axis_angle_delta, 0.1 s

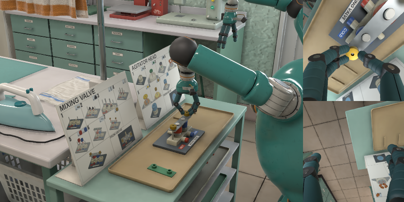R 453 -273 323, 0 0 -100, 0 100 0, 126, tips 0 -75 146, 12 74 147, -12 74 147. L 428 123 110, -2 -2 -100, 69 72 -2, 15, tips 0 17 145, 12 -16 146, -12 -16 146. Base. Camera -342 1385 798, 55 -73 -40, -80 -61 0

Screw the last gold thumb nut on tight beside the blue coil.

right position: 0.0 0.0 0.0
left position: 0.0 0.0 0.0; rotation: 0.01 -0.01 -1.00 30.0; gripper: 0.1; thumb: 0.0 -1.4 -0.6; index: 0.0 1.2 -0.5; middle: 0.0 1.1 -0.4
